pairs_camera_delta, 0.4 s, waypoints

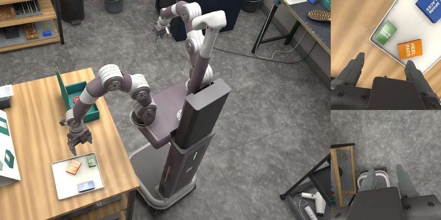R -45 -452 2123, -23 45 86, 78 -44 44, 44. L -409 180 1656, -3 65 76, -67 55 -50, 87. Base. Camera 2400, 13 -57 -81

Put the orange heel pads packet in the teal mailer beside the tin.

R: position x=+0 y=+0 z=+0 | L: position x=-47 y=+68 z=-25 rotation rx=+2.3 ry=-13.7 rz=-19.1 | base forward=+0 left=+0 turn_left=+0.0
